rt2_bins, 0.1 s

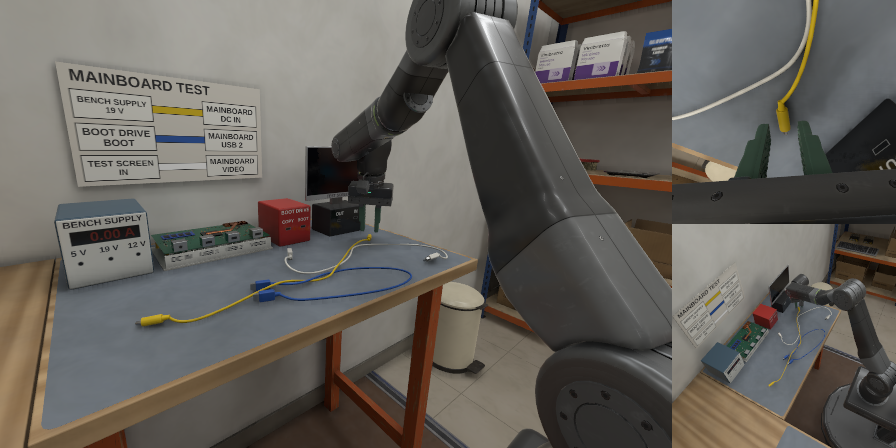R 647 -274 39, 12 -16 -98, 79 61 0, 26. Base. Camera 68 310 263, 75 -61 -26, -62 -78 3

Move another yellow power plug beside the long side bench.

0 128 127 123 129 127 132 194 128 128 128
